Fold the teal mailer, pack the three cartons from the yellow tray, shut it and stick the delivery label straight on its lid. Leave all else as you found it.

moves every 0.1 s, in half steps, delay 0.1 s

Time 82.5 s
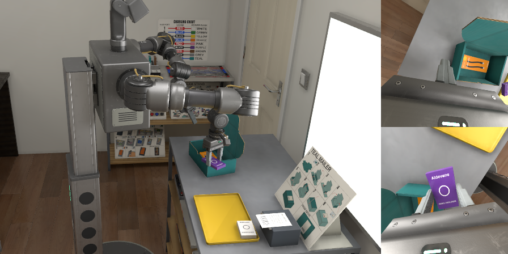C525 R538732652500600500423500436054e556638600 L518723733545589501537483409000e472636788

R496500625500524500500
R497500624502524499500
R497498620502524499500
R496498602502522499500e453494595
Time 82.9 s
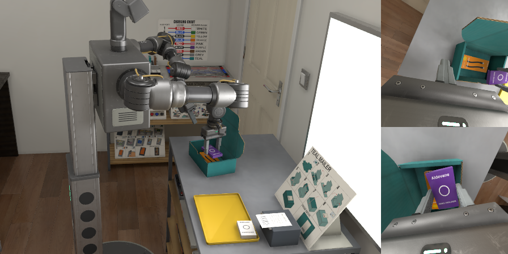C525 R537733678499600500413499450054e550641624 L518723733545589501537483409000e472636788

R496500582502516499500e457482579
R500500554502510499500e469482555
R501498532502506499500
R502498513
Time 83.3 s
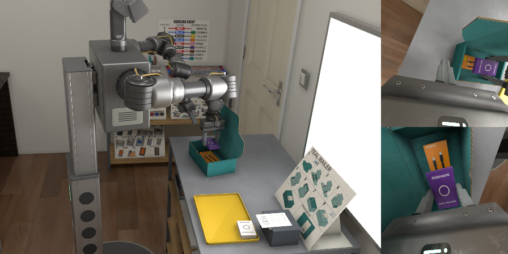C525 R536733696499600500408499461054e541639641 L518723733545589501537482409000e472636788

hold
R500500500
hold
hold
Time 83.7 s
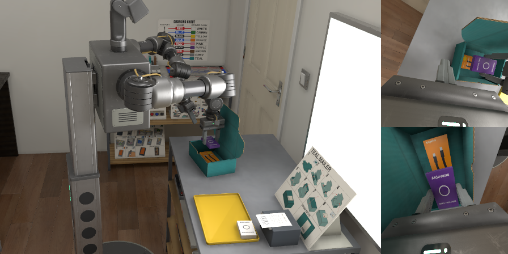C525 R537733698500600501407500462054e540638642 L518723733545589501537483409000e472636788

R499534498499502498500
R499568498
R497578500
R501560502500500500500
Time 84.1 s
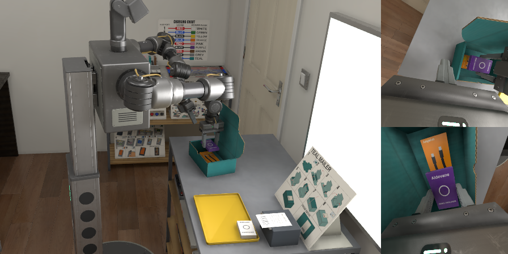C525 R536739698500600500407500463054e538643643 L518723733545589501537483409000e472636788

R500540500
R499522498500500500514
R499510498
R500504500
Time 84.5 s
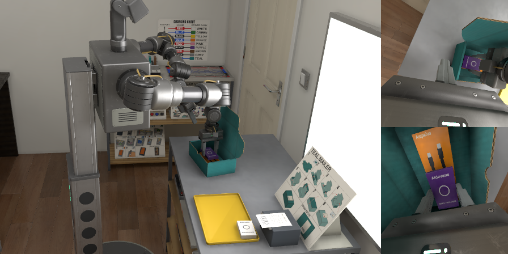C525 R536749698500600500407500463054e536650645 L518723733545589501537483409000e472636788

hold
hold
hold
R500448497
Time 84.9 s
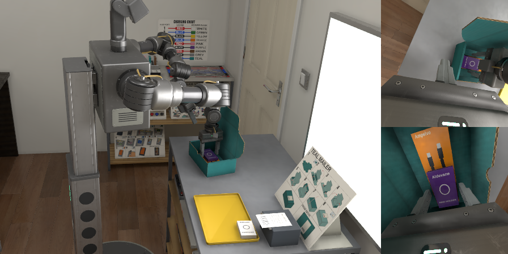C525 R536749698500600500407500463068e536650645 L518723733545589501537483409000e472636788

R503404490500498500505
R519404459500488500500e546424448
R532442419500478500507e557444426
R545472389500470500500
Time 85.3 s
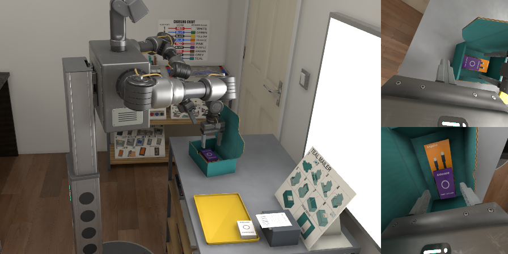C525 R538734693500600500409500458079e541641640 L518723733545589501537482409000e472636788

R547492383500468503506
R549500381500466503500
R546500381498466501505
R542500382500466500500e530476393
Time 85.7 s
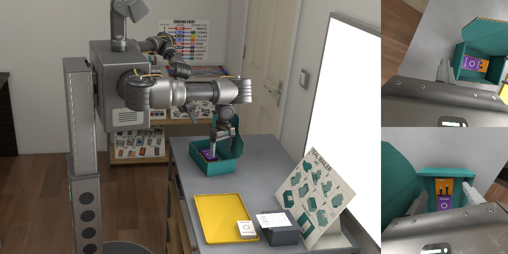C525 R547732672500600500419500441085e552635618 L518723733545589501537483409000e472636788

R540500379500466500500
R528504377500466500500
R517506375500466500505
R509508374500466500500
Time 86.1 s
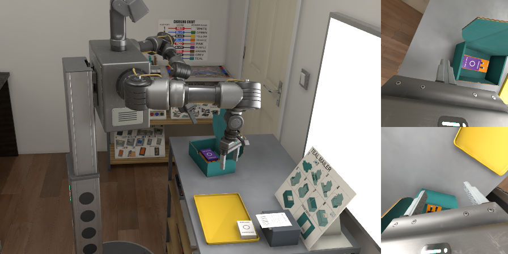C525 R555733644500600500439500421095e557631595 L518723733545589501537483409000e472636788

R506508374500464500500
R506508374500464500500
R506508374498464501504e479504381
R508508372497464500500e472506381
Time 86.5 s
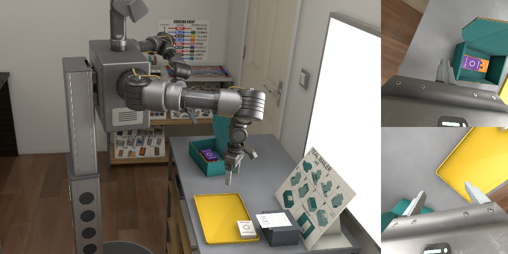C525 R556734618500600501460501408099e556630571 L518723733545589501537482409000e472636788

R506510374500464500500e462506381
R507508375500466500500e451514380 Le500500500
R509508374500466500503 Le503492498
R517510375500466500500
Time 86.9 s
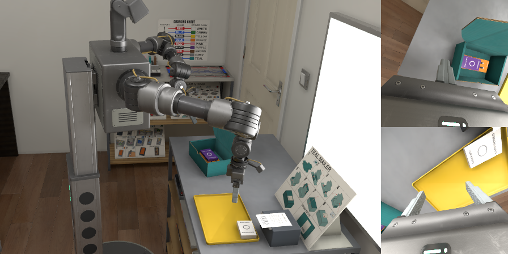C525 R558736592500600500484500401102e548632546 L518723733545589501537482409000e472636788

R529512381500468500500e445512416 Le502496499
R535510402499476498500e455516439
R534508422499482498500e469510461
R526504451500488500500e488500484
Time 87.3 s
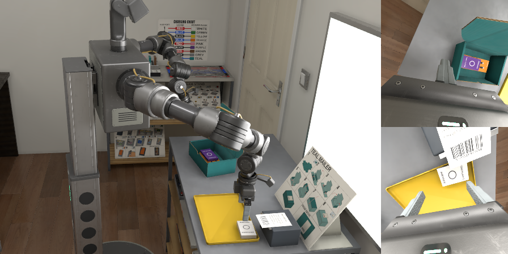C525 R563738569500600500504500400102e537634528 L518723733545589501537483409000e472635788

R517502470500492500500
R509500488
hold
hold
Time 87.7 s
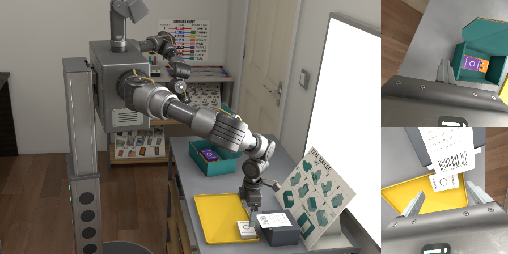C525 R567739564500600501509501400102e534634525 L518723733545589501537483409000e472635788

hold
R498532501500500500497
R497560500
R496570498
R500556500
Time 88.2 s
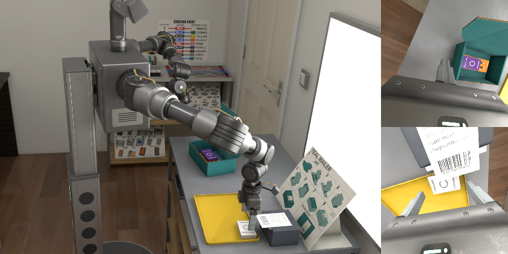C525 R566745564499600500509500400101e536637527 L518723733545589501537483409000e472635788

R500536500499500498497
R498518501
R498506501500500500497
hold
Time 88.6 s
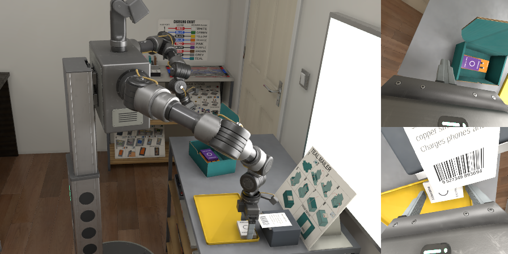C525 R566753564500600500509500400096e537642529 L518723733545589501537483409000e472635788

R500500500500500500497
hold
R500500500502500499497
hold
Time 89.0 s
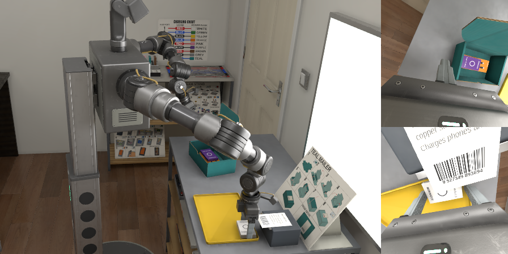C525 R566753564500600499509499400090e537642530 L518723733545589501537483409000e472635788

R500502500501500502497
hold
R500502500500500500497
hold
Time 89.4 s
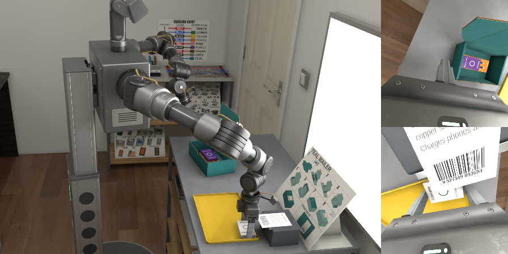C525 R566753564500600500509500400085e537642530 L518723733545589501537483409000e472635788

hold
R490482503
R478460511
R469438543500494500500
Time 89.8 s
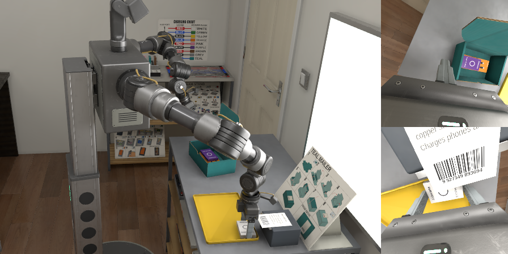C525 R566753564500600500509500400084e537641529 L518723733545589501537483409000e472636788

R462430576500484500500e516468518
R469430605500464500500e537466547
R483440618500446500500e551470572
R490454624498436501500e557476587
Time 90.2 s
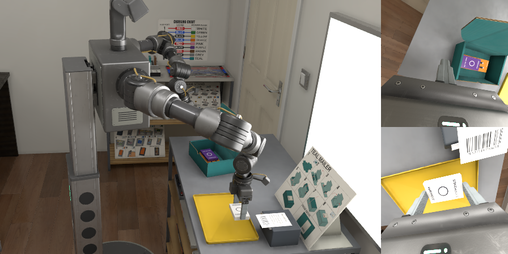C525 R559739577500600500521500402084e539635531 L518723733545589501537483409000e472635788

R491462626501432502500e557478600
R485478628501432502500e552488611
R480488631500434500500e549494623
R475500631500438500500e542502628
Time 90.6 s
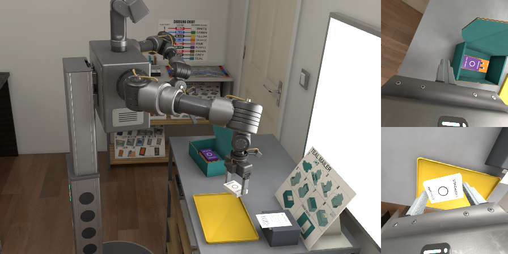C525 R557731603500600500563500423084e550631551 L518723733545589501537483409000e472635788

R476500632500438500500e530502632
R478500631501436502500e520496632
R476498629501436502500e509496633
R478498631500436500500
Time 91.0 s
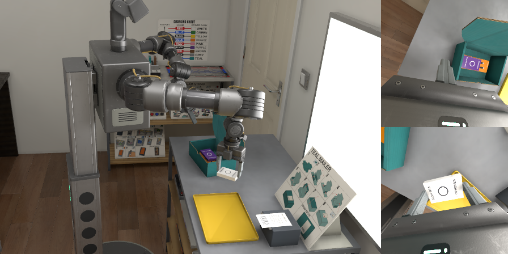C525 R553731626500600499588499453084e557631578 L518723733545589501537483409000e472635788

R478498631500436500500
R478500631502436499500
R477500627502440499500
R479500610500448500500
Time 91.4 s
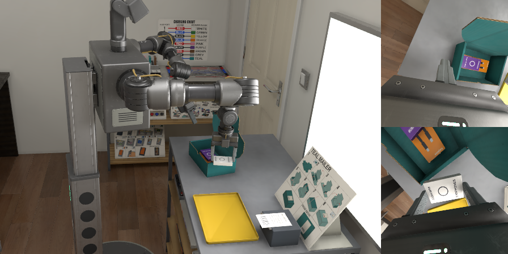C525 R548731657500600499600500503084e556630605 L518723733545589501537483409000e472635788

R484498586500458500500
R491500559502470499500
R495500534503482500500
R498500514
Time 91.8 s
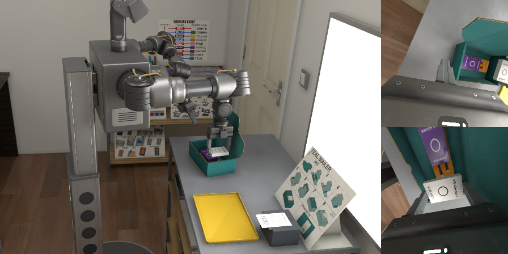C525 R544731676500600499594500534084e550630624 L518723733545589501537482409000e472635788

R500500503500498500500
R500500500
hold
hold
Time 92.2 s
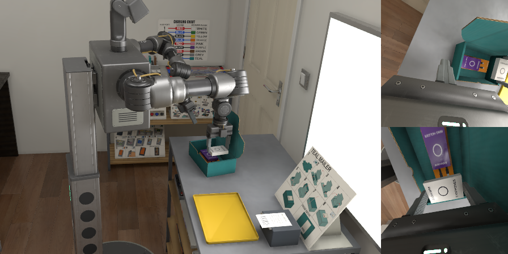C525 R544731678500600500593500537084e549631626 L518723733545589501537483409000e472635788

R500534500
R498566501
R497576500
R501558502
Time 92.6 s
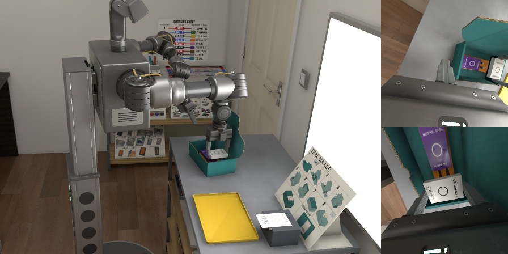C525 R544738678500600499593500537084e549636627 L518723733545589501537483409000e472636788

R500538500
R499522498502500499510
R499510498
hold
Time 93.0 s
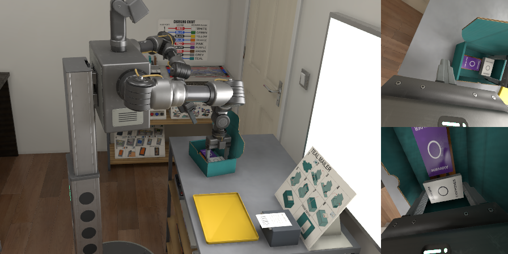C525 R544747678500600500593500537084e548642628 L518723733545589501537483409000e472635788

hold
hold
R500500500
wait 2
R500458500 L510468487486504505500
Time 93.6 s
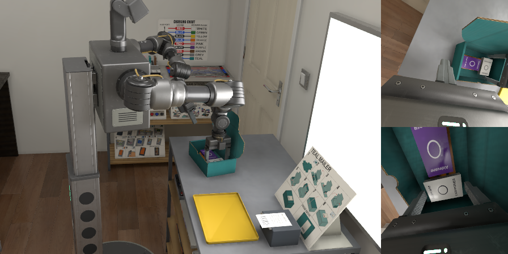C525 R544747678500600500593500537094e548643628 L518723733545589501537483409000e472635788

R500418497501500502492 L522436476474508509500
R506398485507500502500e525422457 L529416471467510512500
R512408469512500506477e531430427 L526418468467512512500
R521420452520500510500 L529416469467512512500
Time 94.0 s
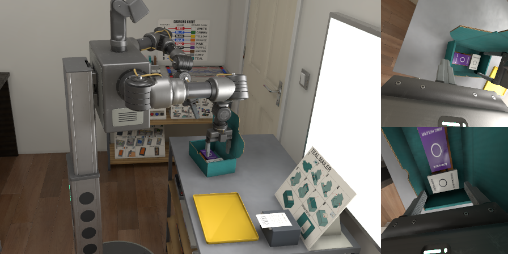C525 R544734677500600502593500537086e550633624 L521713730540591486535471411000e468629791

R528434437525500514484 L531416467467510512500
R530440430528500514500 L531416467467510512500
R532440429528500514484 L532418466468510514500
R532440432529500516500 L543422461471510511500
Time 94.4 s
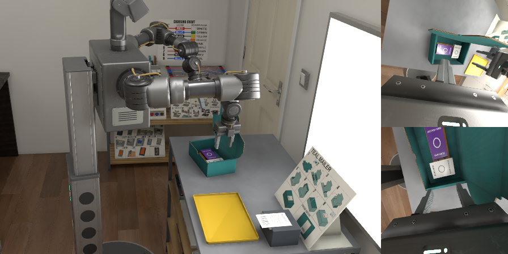C525 R550720665492598518593501537056e557624598 L527696723530588463531454417000e464622792

R537442435528502514492 L560434453477508509500
R558456457523500511500 L577456446486504505500e565482454
R577474480516500508500 L587474443494502502500e576482441
R580492503509500506500 L579488452e569486442
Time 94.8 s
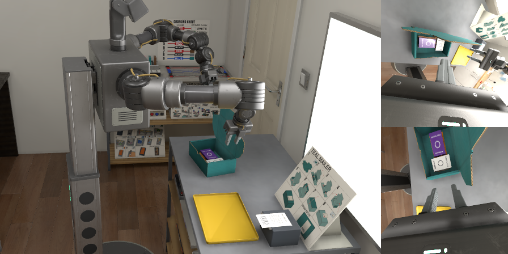C525 R558708653484592536593502537034e556622571 L539682714522582447530443424000e473618786

R566500516 L564490465
R540504517 L539494479
R524500512 L522494486
R508500504
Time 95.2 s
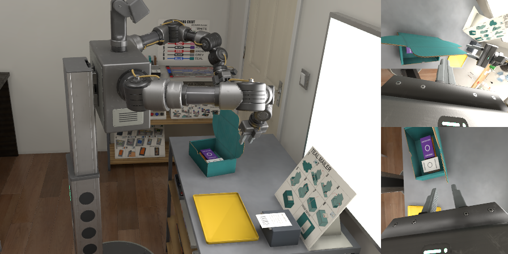C525 R572707654481590540593503537034e556623574 L552680706521582447530443424000e484616776

R504500499 L502498496
hold
hold
hold
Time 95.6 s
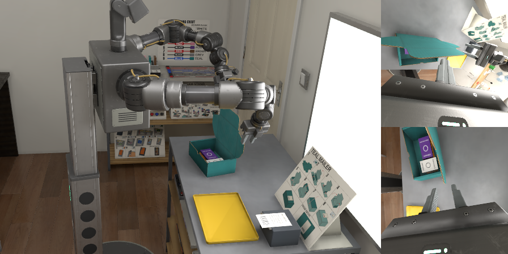C525 R573707655482590540593503537034e556623575 L553680704521582447530443424000e486616775

hold
hold
hold
L500516500
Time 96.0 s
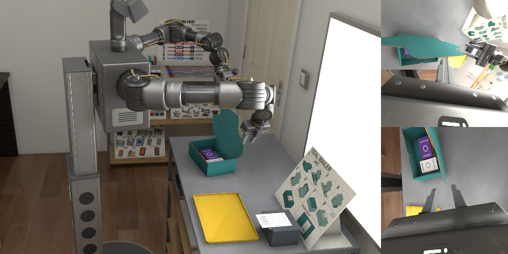C525 R573707655482590540593502537034e556623575 L553680705521582447530443424000e486616775

L500532503
L498534501
L496522501
L486514495
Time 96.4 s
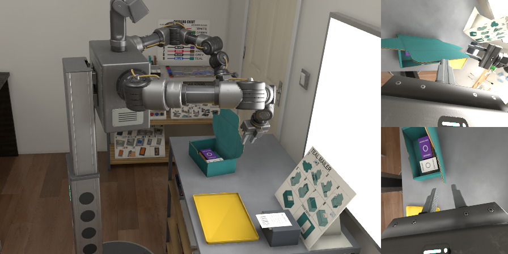C525 R573707655482590540593503537034e556623575 L553685705521582447530443424000e486619775

L476510491
L469516488
L469522488
L469532488
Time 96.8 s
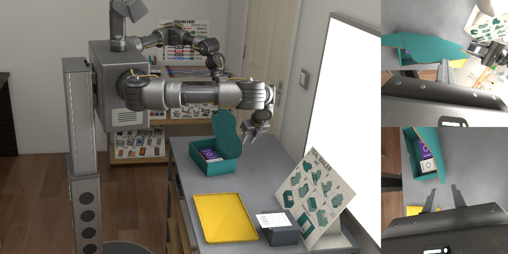C525 R573707655482590540593502537034e556623575 L549686703522582447530442424000e484620777

L468544487
L465554486
L466566488
L473566490
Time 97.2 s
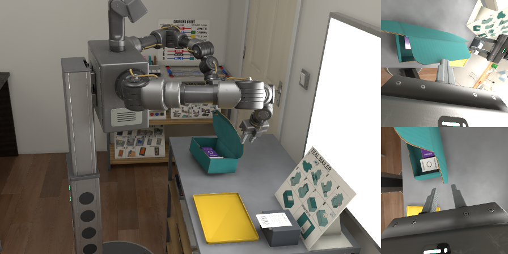C525 R572707655482590540593502537034e556623575 L541691700522581446530442424000e482624780

L480556493
L486552495e504528499
L490544497e503522498
L494506499e501496502
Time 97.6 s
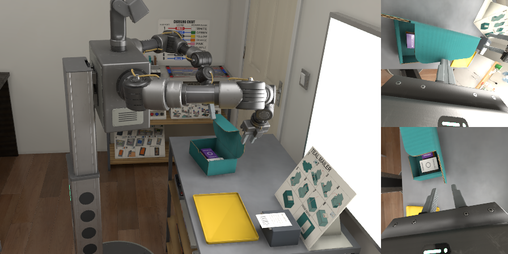C525 R573707655482590540593502537034e556623575 L538702699522582447530442424000e482631780

L496464498
L499428498
L497420502500504500510
L495426526505520494508
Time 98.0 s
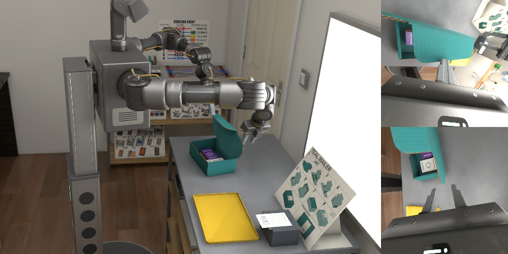C525 R573707655482590540593503537034e556623575 L537694698521582447530443424000e481627781

L494444552512540486515
L493472565520558480500
L492496566523568478518
L492508563524572475500
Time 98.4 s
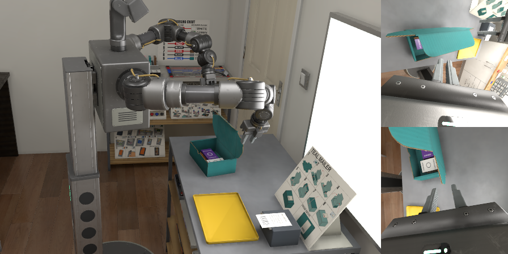C525 R573707655482590540593502537034e556623575 L536685709514585450499449414016e478617783

L492510563525574474509e497462492
L495514564525574474500e498462491
L499520563525574474500e503468488
L510542560525574474500
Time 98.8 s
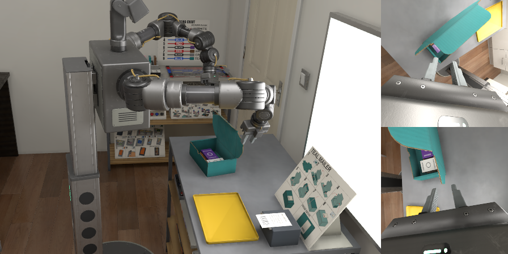C525 R573707655482590540593502537034e556623575 L534687722507591460447469421032e477610782

L522564556524570475500
L526570548522560479500
L526562538517550482503
L519544526512534489500
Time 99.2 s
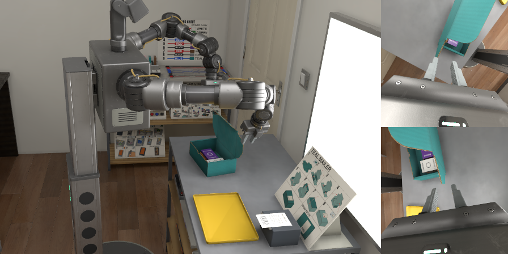C525 R573707655482590540593502537034e556623575 L539699733506596472413491451032e481609778

L509528516507520492500
L503510508504508495500
hold
L500500500
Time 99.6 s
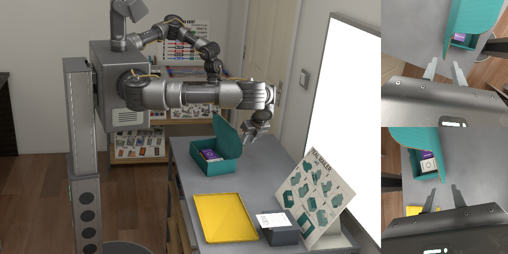C525 R573707655482590540593502537034e556623575 L541704736507597475407497463035e483612777

hold
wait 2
R488532514502502493500 L500518493504502495500
R479562525504502489500 L500536487504504489500
R480568527 L502546486503502490500
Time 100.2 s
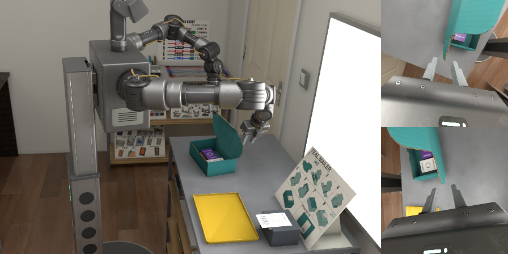C525 R572709656483590541593501537034e556624575 L541705735508597476407499463035e483612777

R491546522502500496466 L506540491502500496465
R497526512 L504526495
R498510504 L500510497
hold
